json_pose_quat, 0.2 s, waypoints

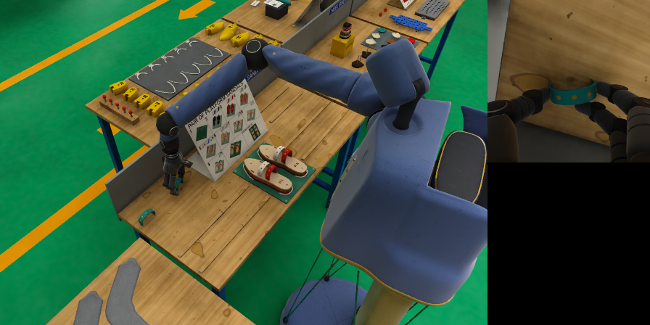R 851 17 37, 0 0 -100, -12 99 0, 51, tips 0 -38 175, 15 50 178, -15 21 173. Base. Camera 52 930 1484, 30 -59 -74, -89 -46 0
{"arm": {"position": [0.851, 0.017, 0.037], "rotation": [0.001, 0.061, -0.998, -0.002], "gripper": 0.051, "thumb": [0.000, -0.038, 0.175], "index": [0.015, 0.050, 0.178], "middle": [-0.015, 0.021, 0.173]}, "base": [0.000, 0.000, 0.000]}

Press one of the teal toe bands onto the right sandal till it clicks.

{"arm": {"position": [0.851, 0.018, 0.039], "rotation": [0.000, 0.061, -0.998, -0.001], "gripper": 0.032, "thumb": [0.000, -0.007, 0.165], "index": [0.015, 0.008, 0.169], "middle": [-0.015, 0.012, 0.171]}}
